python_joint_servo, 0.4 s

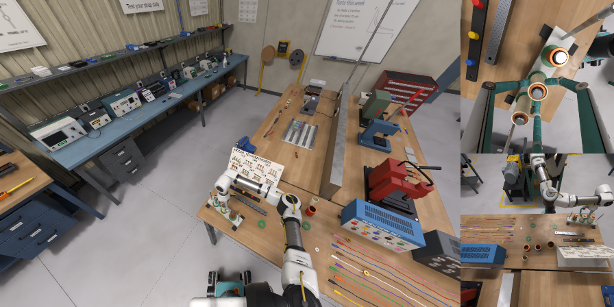R joints 74 19 -83 81 -105 89 102, 524 29 97, 0 0 -100, -76 64 0, 36, tips 0 -23 198, 21 13 199, -22 13 199. Torso joints 491. Base. Camera 58 -7 1137, 68 -1 -73, -2 -100 0
arm.servo_j([1.300, 0.334, -1.457, 1.420, -1.833, 1.553, 1.774])
arm.gripper.move(0.036)
arm.move_thumb(0.000, -0.023, 0.198)
arm.move_index(0.021, 0.013, 0.199)
arm.move_middle(-0.022, 0.013, 0.199)
torso.move(0.491)
base.move(0.000, 0.000, 0.000)

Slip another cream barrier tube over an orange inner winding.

arm.gripper.move(0.044)
arm.move_thumb(0.000, -0.028, 0.198)
arm.move_index(0.025, 0.015, 0.199)
arm.move_middle(-0.026, 0.014, 0.199)
